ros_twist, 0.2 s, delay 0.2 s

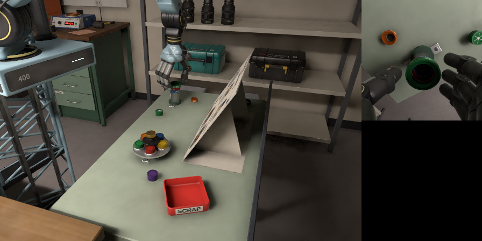R 360 503 102, 0 -1 -100, -40 -92 1, 67, tips 0 -46 176, 30 44 178, 0 45 178, -30 44 178. Camera 960 -489 553, -44 76 -49, 87 50 -1

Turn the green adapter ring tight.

twist: {linear: {x: 0.000, y: 0.000, z: 0.000}, angular: {x: 0.00, y: 0.00, z: -0.11}}
gripper: {position: 0.059}
thumb: {thumb_x: 0.000, thumb_y: 0.032, thumb_z: 0.000}
index: {index_x: 0.000, index_y: -0.026, index_z: 0.005}
middle: {middle_x: 0.000, middle_y: -0.031, middle_z: -0.001}
ring: {ring_x: 0.000, ring_y: -0.030, ring_z: 0.000}
